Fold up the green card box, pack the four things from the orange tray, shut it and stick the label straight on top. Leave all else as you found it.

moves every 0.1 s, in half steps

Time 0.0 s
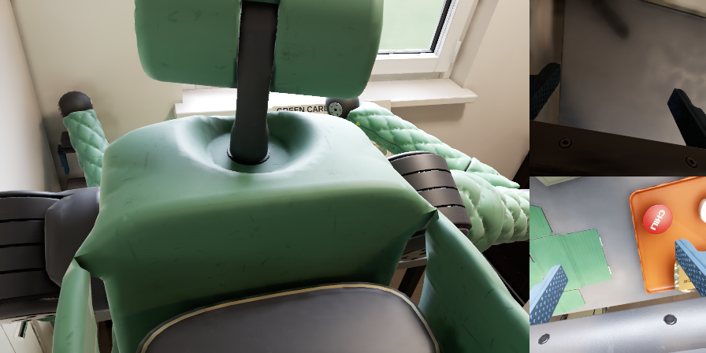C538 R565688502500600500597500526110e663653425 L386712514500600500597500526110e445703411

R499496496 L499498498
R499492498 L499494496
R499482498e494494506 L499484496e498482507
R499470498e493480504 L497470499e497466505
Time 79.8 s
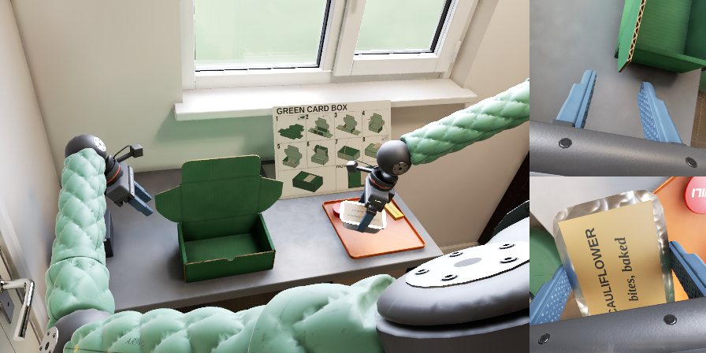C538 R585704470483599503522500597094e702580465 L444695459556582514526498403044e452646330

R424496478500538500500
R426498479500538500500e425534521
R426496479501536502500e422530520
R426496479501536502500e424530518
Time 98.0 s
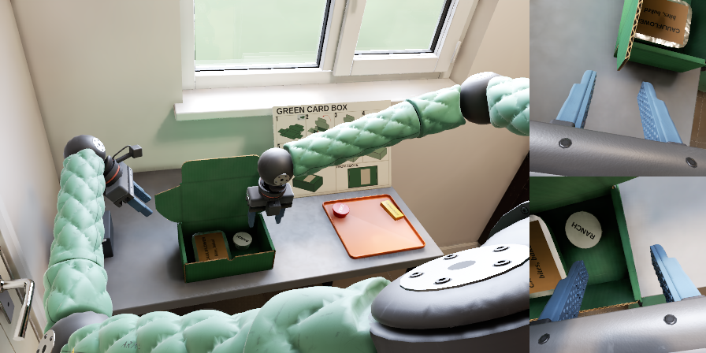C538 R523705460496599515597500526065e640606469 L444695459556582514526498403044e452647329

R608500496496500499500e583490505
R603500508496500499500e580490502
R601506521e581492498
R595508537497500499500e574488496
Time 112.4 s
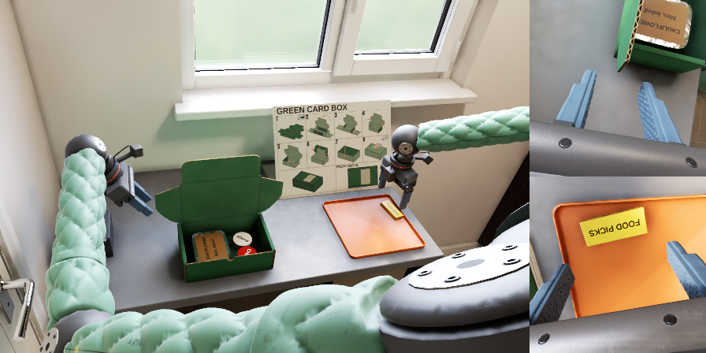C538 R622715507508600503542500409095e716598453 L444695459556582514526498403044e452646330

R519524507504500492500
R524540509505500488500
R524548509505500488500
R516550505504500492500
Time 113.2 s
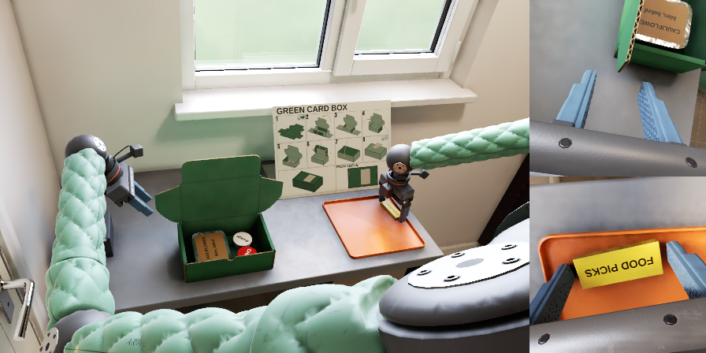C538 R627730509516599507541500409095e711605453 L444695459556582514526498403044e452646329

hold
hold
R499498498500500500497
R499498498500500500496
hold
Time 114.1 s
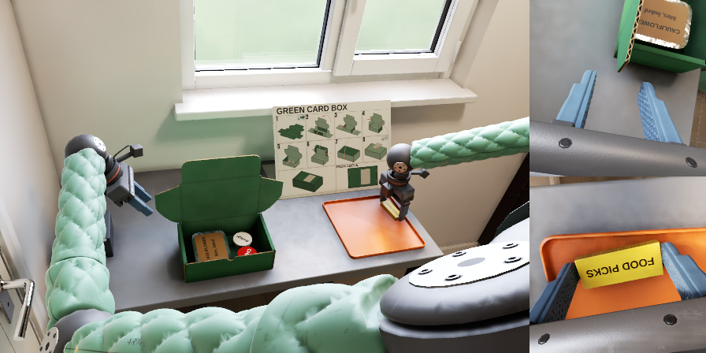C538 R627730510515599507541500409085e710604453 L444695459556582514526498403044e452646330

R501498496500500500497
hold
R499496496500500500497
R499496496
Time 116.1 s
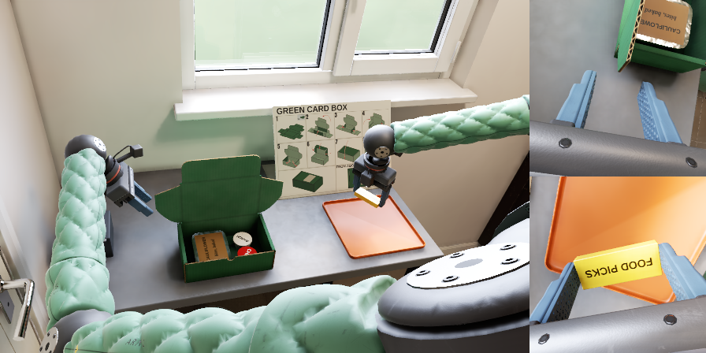C538 R595704491512599513575500434079e703598460 L444695459556582514526498403044e452646330

R406498441500464500500e424526524
R404498442500464500500e421526523
R402496441501464502500e415522523
R404496442500464500500
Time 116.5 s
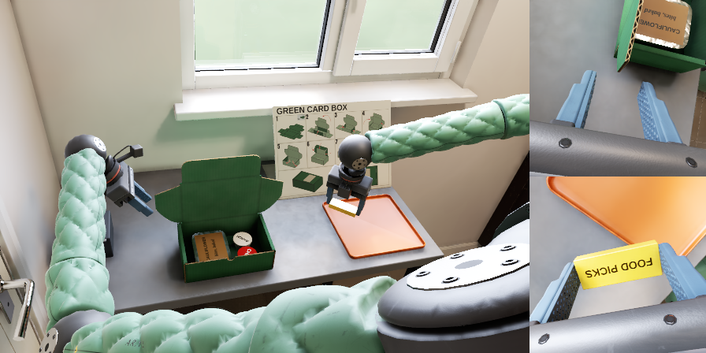C538 R574704478507599516590500456079e688603464 L444695459556582514526498403044e452646330

R406498441500464500500
R404498440500466500500e408524514
R405498444500466500500e406518513
R399496446501466502500e399516511
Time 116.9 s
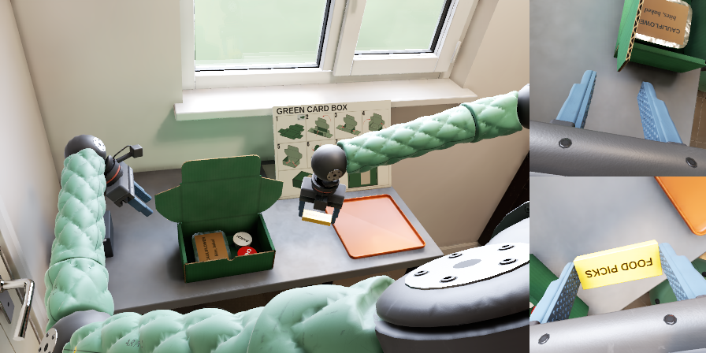C538 R553704466503598517598500482079e670607467 L444695459556582514526498403044e452646329

R399498452501470502500e397518507
R399496460500474500500e396518503
R395496466500476500500e391514501
R395496474500480500500e392512496
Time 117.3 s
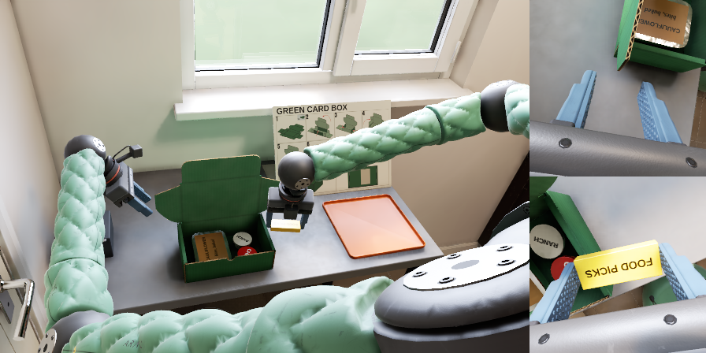C538 R531704458500598517600500502079e649609468 L444695459556582514526498403044e452646329

R395496479500482500500e390514490
R392496482501484502500e391512486
R390496482501484502500e389512480
R393496481501484502500e388510477
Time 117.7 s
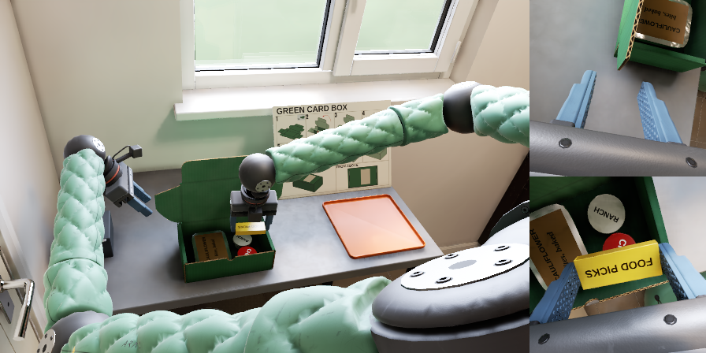C538 R507704453498598517599500515079e627611466 L444695459556582514526498403044e452646329

R393496481500484500500e390510472
R408502487500486500500e407510471
R437514494501490502500e428514472
R466514500
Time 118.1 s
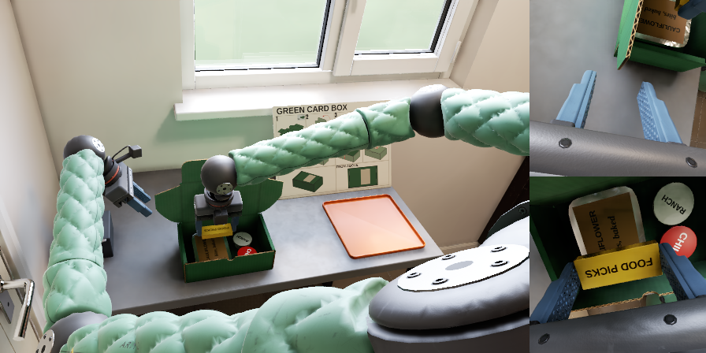C538 R487706451496599517597500525079e609612461 L444695459556582514526498403044e452646329

R489506499
hold
hold
R502496499500498500500
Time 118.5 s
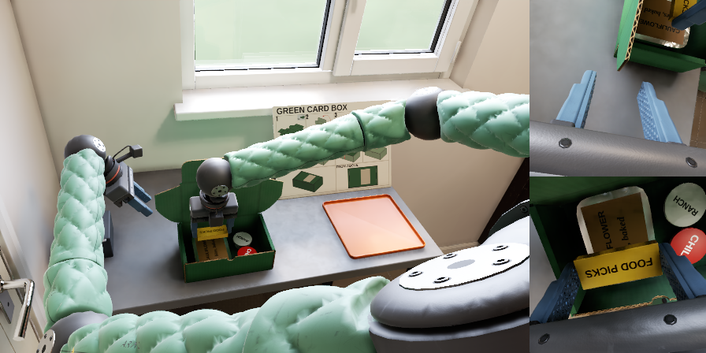C538 R485707451495598517597500525079e607613460 L444695459556582514526498403044e452646329

hold
hold
R502516499
R503536501
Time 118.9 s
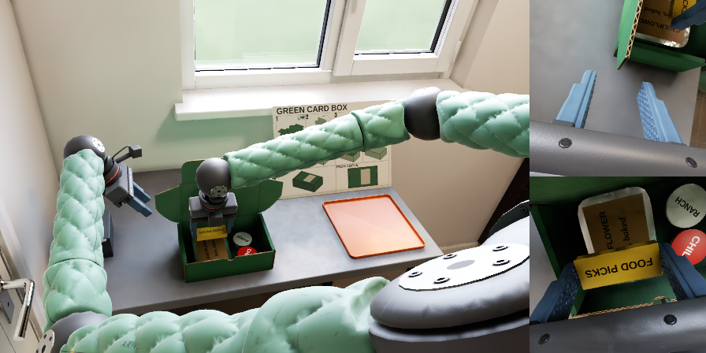C538 R485708451495598517596500526079e607613459 L444695459556582514526498403044e452646329

R504548501
R503544501
R504538501e480522483
R503524501
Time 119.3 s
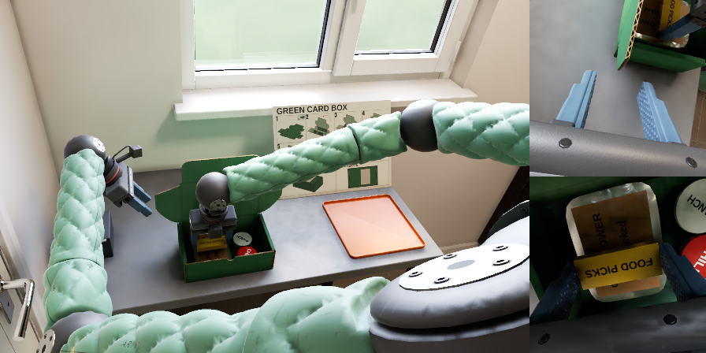C538 R485719451496599517596500526079e605619456 L444695459556582514526498403044e452647329

R502516499
R501514497
hold
R504500499
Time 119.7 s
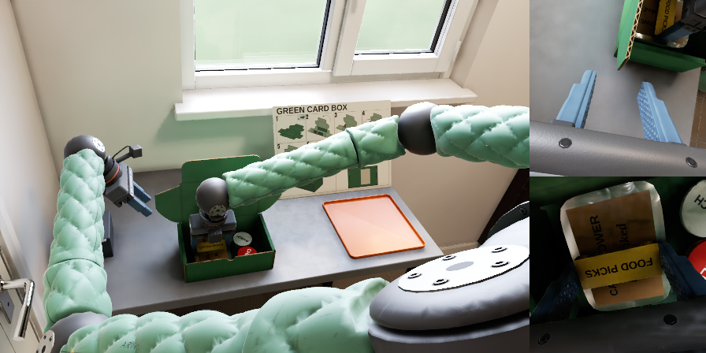C538 R485722451495599517596500526079e605620455 L444695459556582514526498403044e452647329

hold
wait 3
R504498499
R506498498
hold
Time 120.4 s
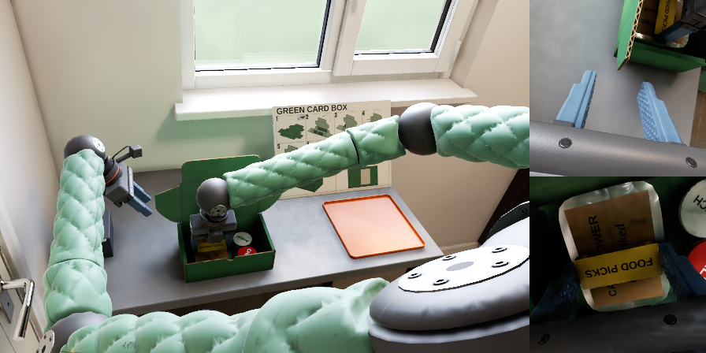C538 R485722451495598517596500526079e605620455 L444695459556582514526498403044e452647329

hold
hold
R502496499500500500512
hold
hold
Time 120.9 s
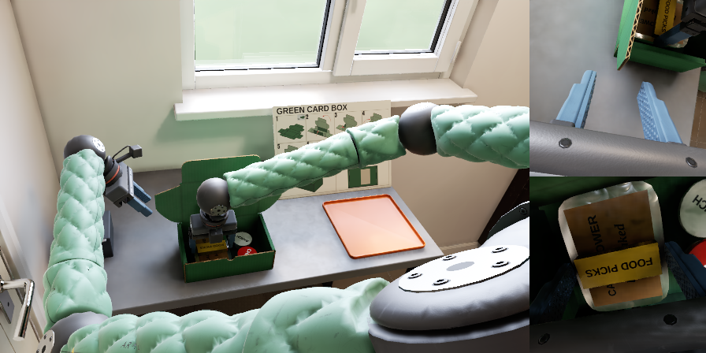C538 R485722451496599517596500526091e605620455 L444695459556582514526498403044e452647329

hold
R503482497
R505456494
R511432494501498502500e507470517
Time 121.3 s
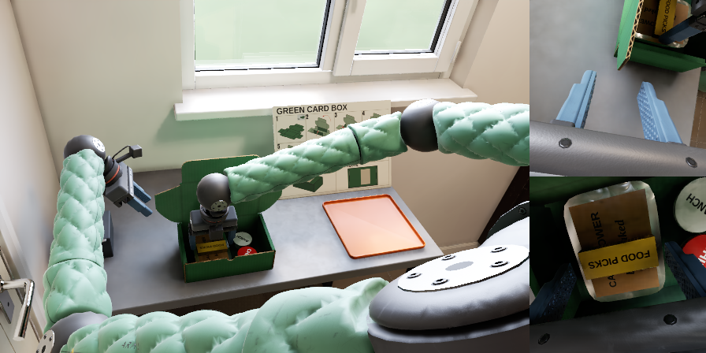C538 R486717451495598517596500527091e606619457 L444695459556582514526498403044e452647329

R522418495501490504500e521460527
R534426502502480506500e539464530
R549454508504472507500e555476527
R557474514505466509500e564480524
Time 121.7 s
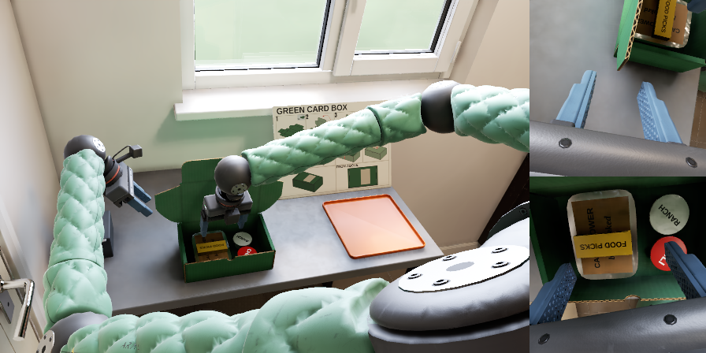C538 R494704452488598518591504542091e616610464 L444695459556582514526498403044e452647329

R559482515506464511500e570480522
R559480515506464511500
R559482513503464510500
R559482513503464510500
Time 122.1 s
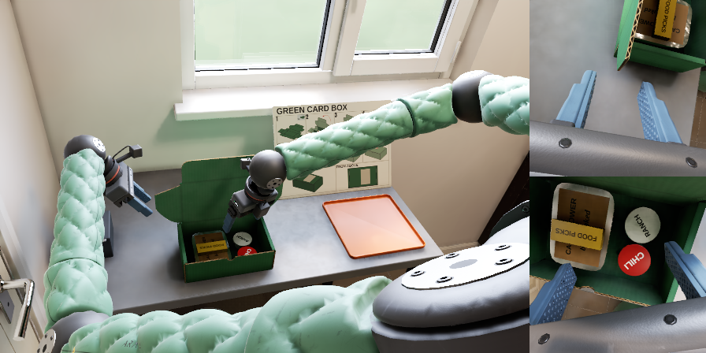C538 R506700455475596516575508565091e634605469 L444695459556582514526498403044e452646329

R559482513506464511500
R559480513506464511500e569474512
R557480514505464509500e564472509
R557482514505464509500e563470507
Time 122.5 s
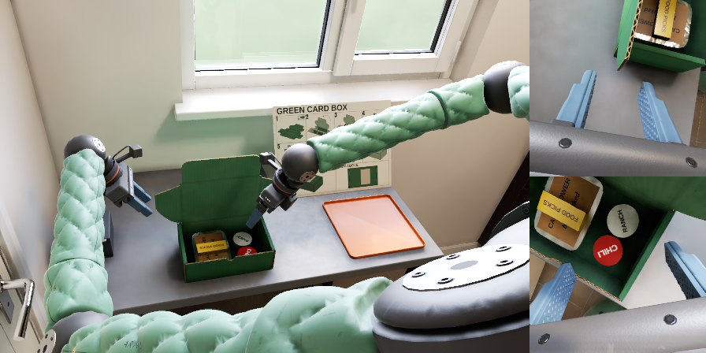C538 R518697458464593512554510584091e651599472 L444695459556582514526498403044e452647329

R557484516506464511500e564468505
R554486519504464511500
R548490525504464511500
R543496530505464509500
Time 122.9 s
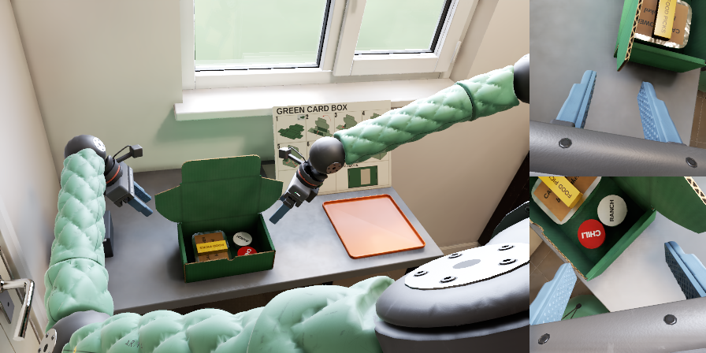C538 R529695463454589504528510596091e667592472 L444695459556582514526498403044e452646329

R542496539505464509500
R536498541506464511500
R535502546506464511500
R531502547506464511500
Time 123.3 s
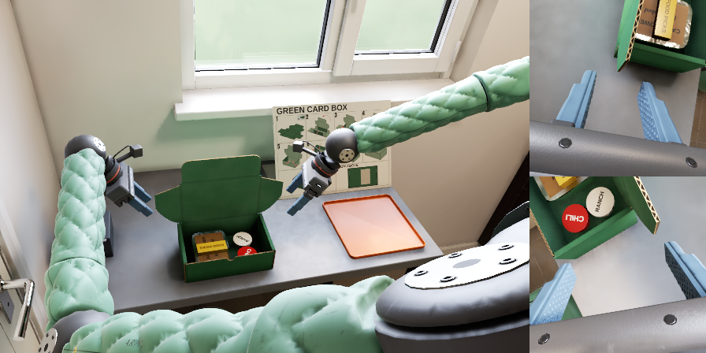C538 R537695473448585494500508600091e675586472 L444695459556582514526498403044e452646329

R521500546506462511500
R500498540505466509500 L508496500
R472496532504470507500e463532501 L520494502
R455494516504478505500e449530504 L528494504
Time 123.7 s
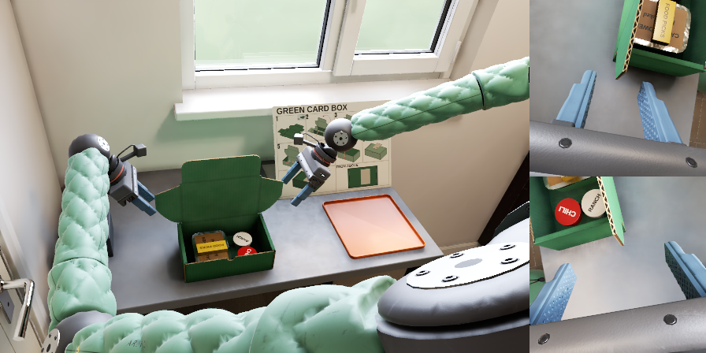C538 R535695482445582483476504597091e675587472 L447695460556582514526498403044e453647329

R453492498e449520505 L531494505
R463492491 L526494502
L513494500
hold
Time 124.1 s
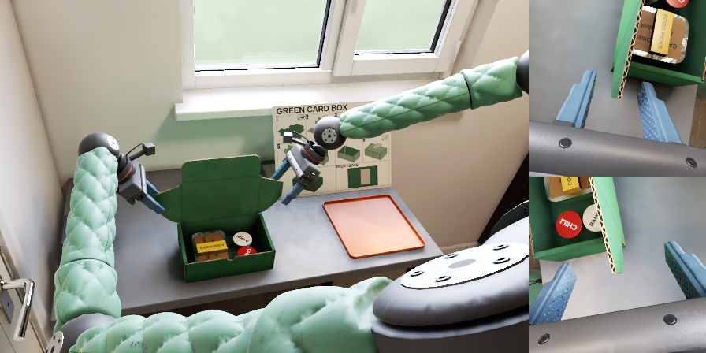C538 R529695482445582483474503597091e669588473 L451694461556582514526498403044e454648330

hold
L501498497498500501500
L499498498
hold
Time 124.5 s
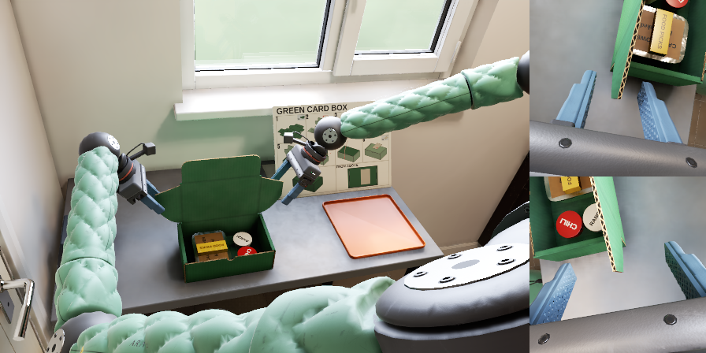C538 R529695482445582483474503597091e669588473 L451694461555582513526498403044e454648330

R499496496
hold
hold
L499496496
hold
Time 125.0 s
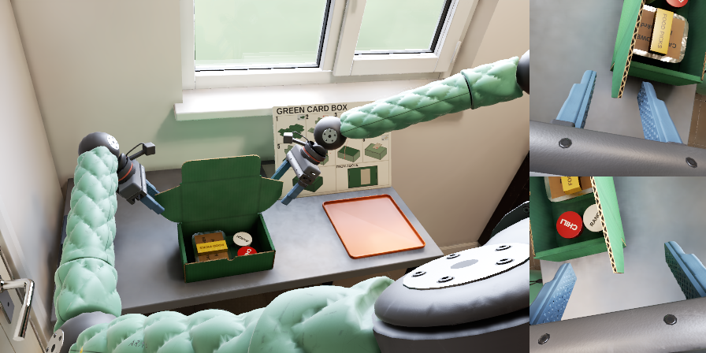C538 R529694481445582483474503597091e669588473 L451694461555582513526498403044e454648330

hold
hold
R501498497500500500460 L501496497502500499460
R501496497500500500460 L501496497502500499460
R501496497500500500460 L501498497500500500464
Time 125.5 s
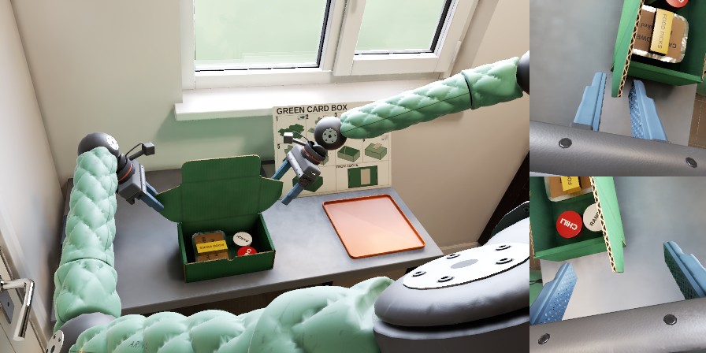C538 R529695481445582482474503597079e669588473 L451694461556582513526498403014e454648330

R499496498500500500460
R499498496502500499460
R499498496502500499460
R501496497500500500462
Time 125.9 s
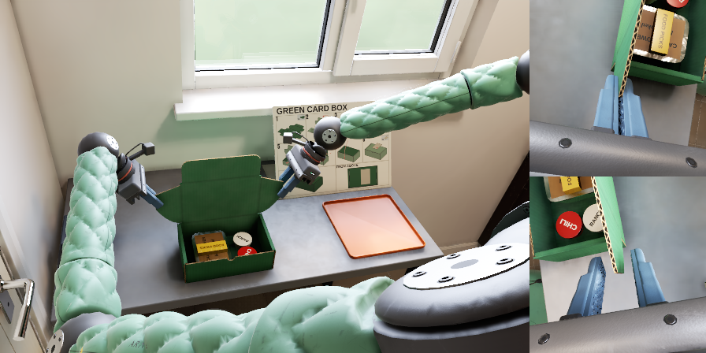C538 R529695481445582483474503597017e669588473 L451694461556582513526498403002e454648330

R501496497
hold
hold
hold
hold
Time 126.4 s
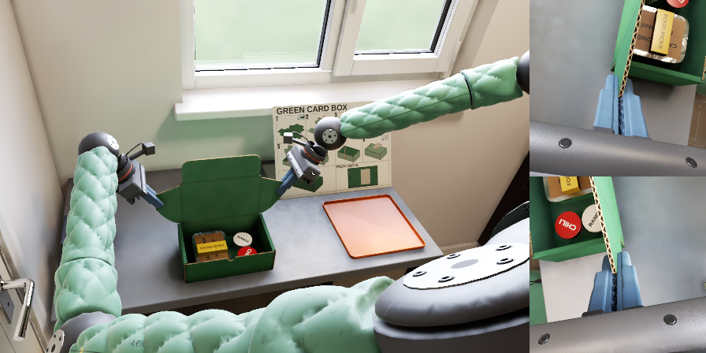C538 R529695481445582483474503597002e669588473 L451694461556582513526498404002e454648330

R501496496500506500500 L501496496500498500500
R501496491502518499500 L500496492502492499500
R502496485502528499500 L502496487503482501500
R501496483502532499500e479482507 L503496484503472501500
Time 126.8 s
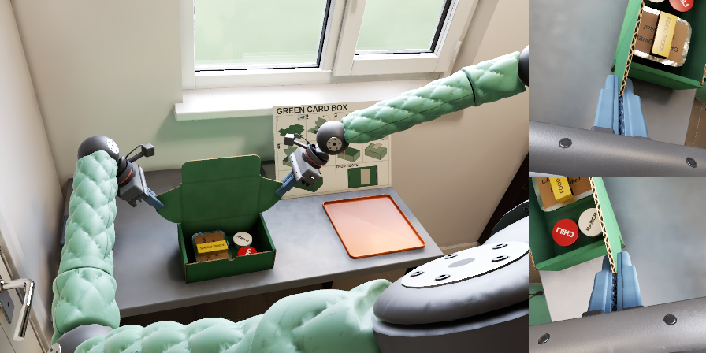C538 R529695480443582492489502599002e669584474 L451694459554582519535499406002e454650326

R502496480499532498500e482494503 L505496484500468500500
R502496479499534498500 L507498483500466500500
R500500479499534498500 L510498484501466502500
R498500482499534498500 L510498484501464502500
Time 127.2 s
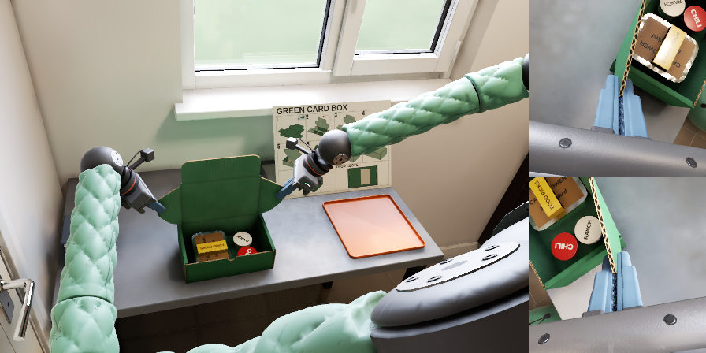C538 R529694476443582507514501599002e671587473 L453694456547582532558499419002e455656315

R498498482497532499500 L510496486500466500500
R497498482499532498500 L510496486500466500500
R495498483500534500500 L511496488501466502500
R494498481500534500500e482542491 L513498488503464501500
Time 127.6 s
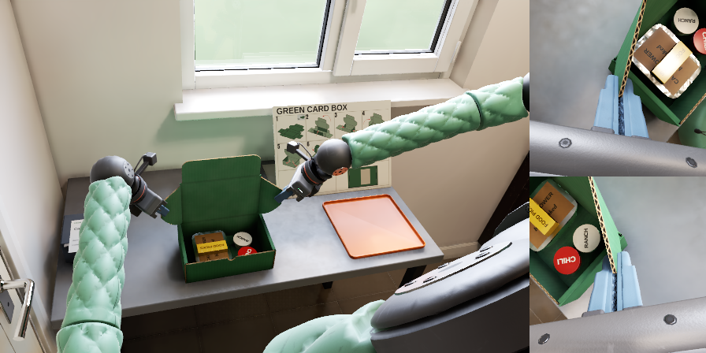C538 R528694473447582521538501592002e674598469 L455694454537583543577499436002e458661306

R492496482499534498500 L513498488502464499500
R491496484499532498500 L513498489500466500500
R493498483498532501500 L516498491500468500500
R491498486500532500500 L516498491501466502500
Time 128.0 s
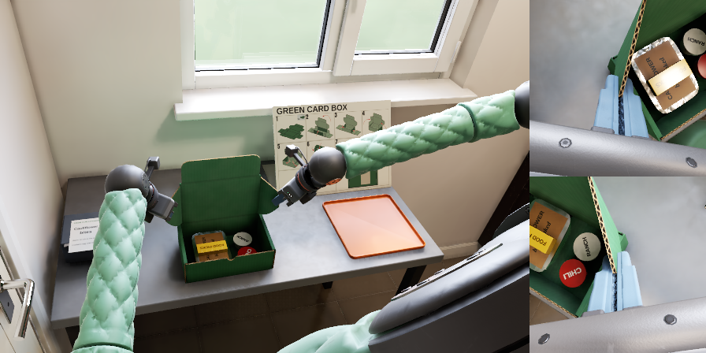C538 R526694470455583533560501580002e670606467 L458694452524583551591499459002e462666300

R489498487500532500500 L517496493501466502500
R489498487500532500500e460530494 L517498493502466499500
R491498486500532500500e458528494 L519498494503466501500
R489498485503532501500e455532491 L518500492504466501500
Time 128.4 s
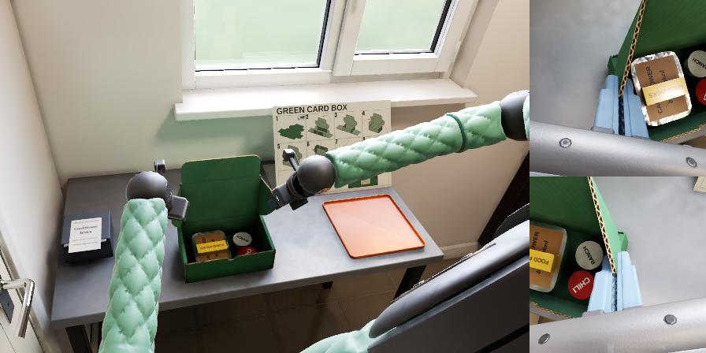C538 R524694468464582544578500563002e664613466 L461694450509582556599500484002e469671296

R489500485504532501500e455534489 L517498495504468501500
R488498487504532501500e452534488 L517500495506466500500
R488500489503532501500e452534488 L520500496506466500500
R488500489503532503500e452532488 L520500498506466500500
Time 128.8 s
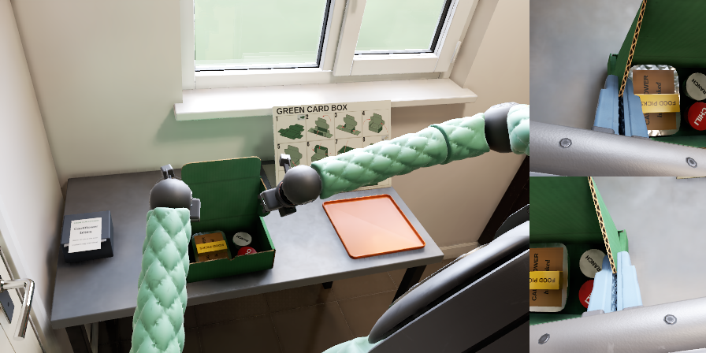C538 R521695465475580554591500541002e655620463 L465695450493580559599500510002e480678294

R488500489503532503500e452530486 L519500500506466500500
R486498490503532503500e449530485 L519500500506466500500
R491504486510524505500 L515504495513476502500
R499510484523512507500 L510512486525488507500
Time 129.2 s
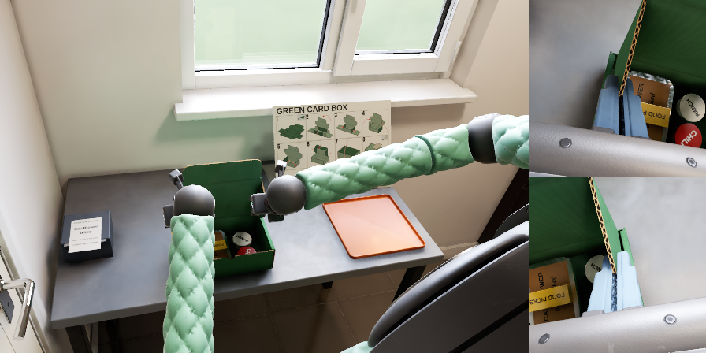C538 R519696464485577561597501523002e647626460 L468695450481577560595500530002e493684294

R505516477532504509500 L508518479534498508500
R507518475535500510500e484526484 L507520477537500509500
R506520479537500509500e480524483 L504522480537500509500
R505522482537498509500e479528481 L505524482535500512500
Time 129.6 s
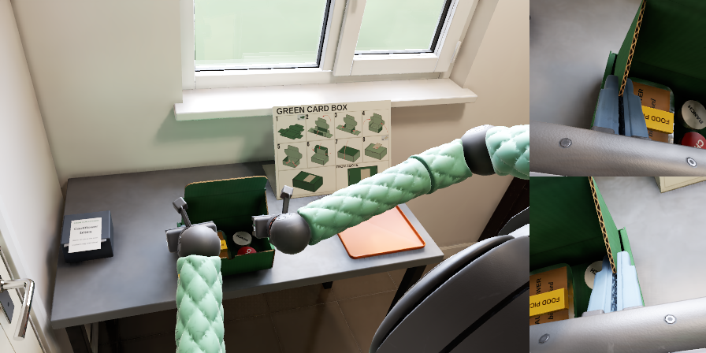C538 R520700459480555581597502522002e644632456 L469700445475554580595498531002e501687279

R506524486534498508500e481528481 L503526482535502512500
R507524487536498508500e479526481 L503526484535504512500
R507524487536496508500e478524482 L500526487533504513500
R509524489535494504500e480522483 L501526489531506513500
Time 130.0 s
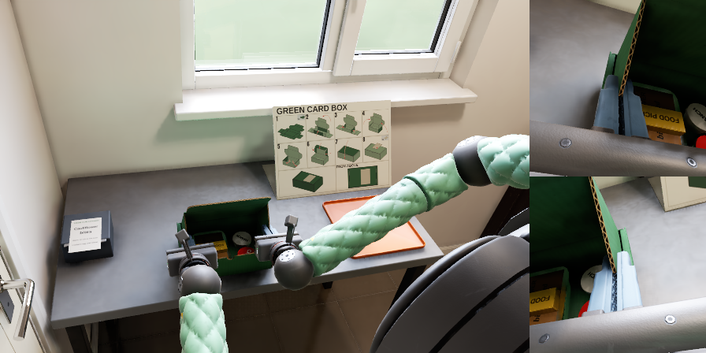C538 R521706457475531592597501526002e640637452 L470706442474530592596499527002e509689269

R508516491526496502500e484516488 L500518492523504512500
R505506494511498503500 L500508494510502505500
R502500499503500501500
R502496499
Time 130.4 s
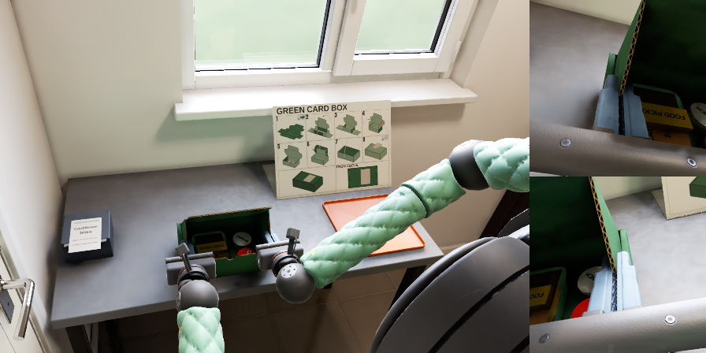C538 R522708456474523594596499527002e639639451 L469708442475522594597501525002e510689266

L502498499500498500500
hold
hold
R502496499501500502536
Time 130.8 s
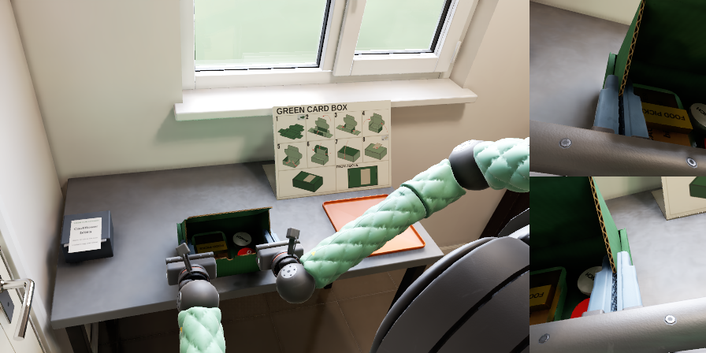C538 R522708456473523594596499527002e639639451 L470708442475522594597500526002e511690266

hold
hold
hold
hold
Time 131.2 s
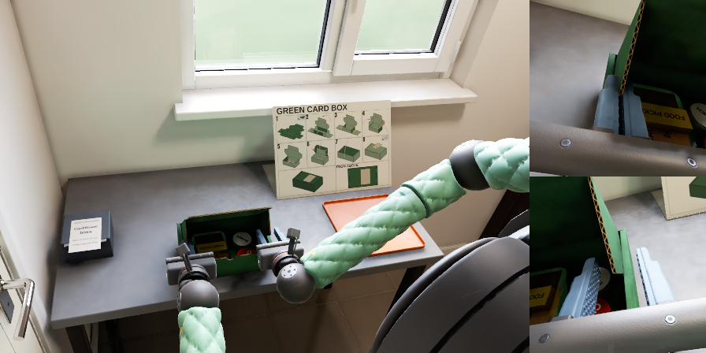C538 R522708456473523594596500527038e639639451 L470708442475522594597500526002e511690266

R507494483
R517486461
R530478455498496494500e516492505
R538472467495488485500e528470523
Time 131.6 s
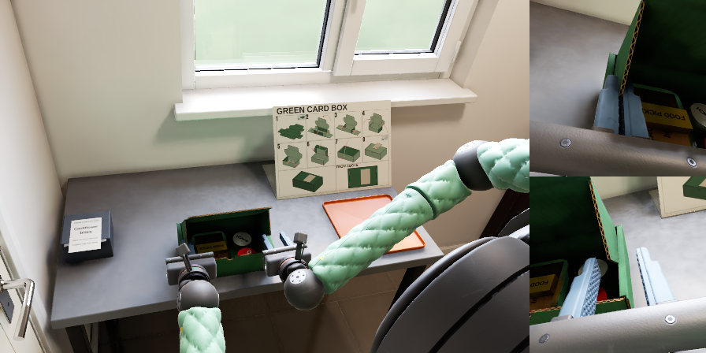C538 R526705449472525593595497530038e641640451 L470708442475522594597500526002e511690266

R539470486493482477500
R539472498493480471500
R535470506493478471500
R535470506491478471500e541434537
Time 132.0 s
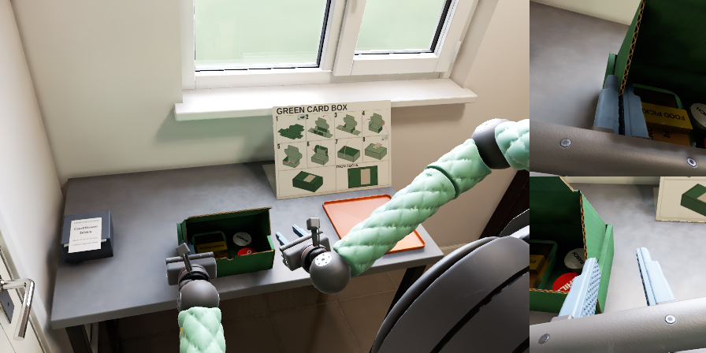C538 R534699449464537586587480545038e651629458 L470708442475522594597500526002e511690266

R529470506491478471500e532432536
R523466507493478471500e530430535
R516458510493478471500e525428532
R507454510491478471500e518428530
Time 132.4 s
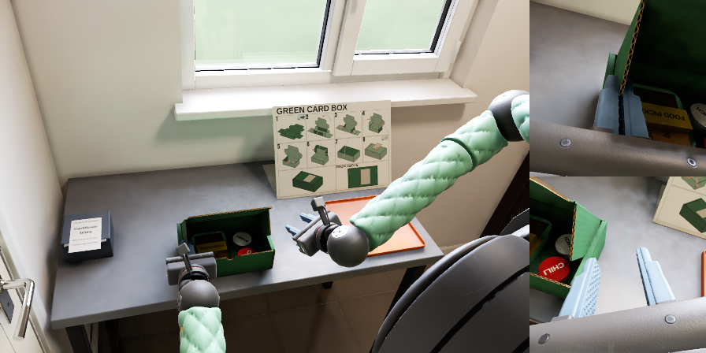C538 R539692451460550577572465560038e658613466 L470708442475522594597500526002e511689266

R500450515491478471500e511424530
R493444517490478469500e501416531
R486442517490478469500e494418527
R483446514491478471500e489420524
